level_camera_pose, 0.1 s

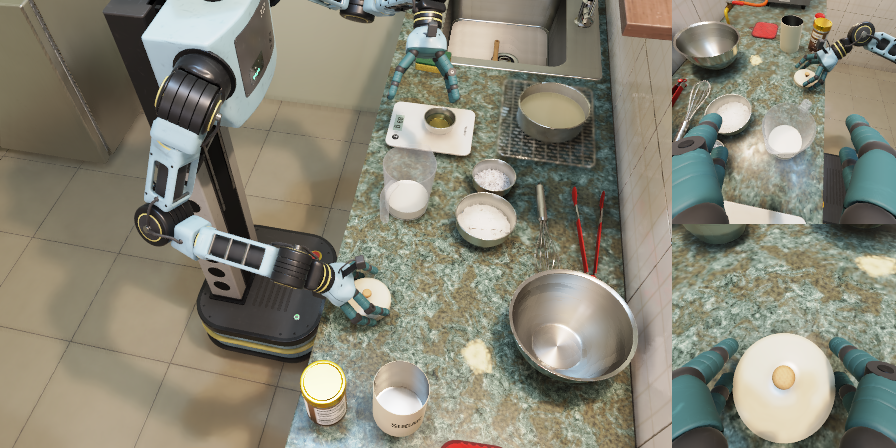R 30 1062 601, 69 71 13, 18 0 -98, 85, tips 19 -50 131, 19 50 131, -19 56 129, -19 -57 129. L 149 814 941, -9 63 -77, -100 -6 6, 112, tips 19 66 131, 19 -66 131, -19 -66 131, -19 66 131. Camera 1093, -3 80 60, 100 4 0
R508765400569571513518500402085t500500500i500500500m500500500r500500500 L537703485491563423400494506112t500500500i500500500m500500500r500500500

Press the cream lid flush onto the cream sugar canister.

R507760399570571511516500401085t500499501i500501500m500484503r500516503 L537703485492563423400494506112
